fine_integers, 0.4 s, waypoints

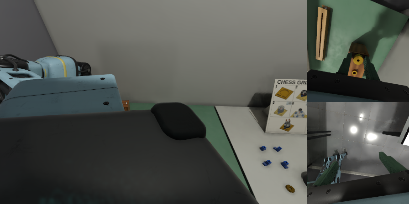R 350 -508 434, 0 0 -100, 0 -100 0, 110. L -47 762 122, 1 0 -100, 32 95 1, 33. Base. Head 70 40. Camera 77 80 625, 26 72 -64, 94 -34 0
35023,-50769,43418,31399,-30,49,11000,-4679,76175,12203,5092,30942,77,3321,0,0,0,12199,7000

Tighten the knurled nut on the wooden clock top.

34941,-50782,43496,31405,-30,31,11000,-4679,76175,12203,-9800,29794,20,3321,32,-23,4,12154,6997
